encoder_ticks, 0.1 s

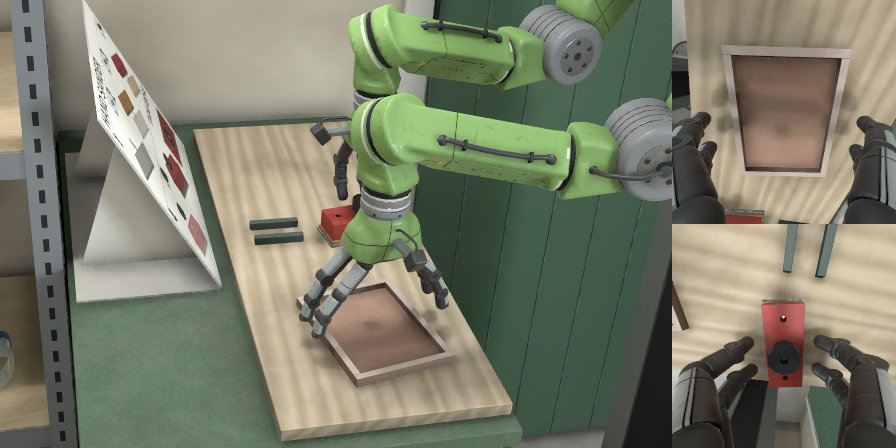R joints -14 -19 46 79 50 -134 144, 429 -110 65, 0 0 -100, 16 -99 0, 66, tips 18 -41 147, 18 41 146, -18 41 147, -18 -41 147. L joints -10 -13 52 60 137 124 -22, 481 129 53, 0 0 -100, 98 20 0, 126, tips 18 86 140, 18 -86 139, -18 -86 139, -18 86 140. Torso joints 824. Base. Camera 849 1221 870, -23 -82 -52, -97 24 6
1887,1828,2576,2945,2612,526,3692,66,18,-41,147,18,41,146,-18,41,147,-18,-41,147,1938,1902,2644,2732,3605,3457,1799,126,18,86,140,18,-86,139,-18,-86,139,-18,86,140,824,0,0,2048

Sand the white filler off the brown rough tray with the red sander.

1888,1794,2684,2927,2689,420,3767,67,18,-41,147,18,42,146,-18,42,147,-18,-41,147,1939,1880,2723,2732,3544,3553,1736,126,18,86,139,18,-86,139,-18,-87,139,-18,87,140,824,0,0,2048
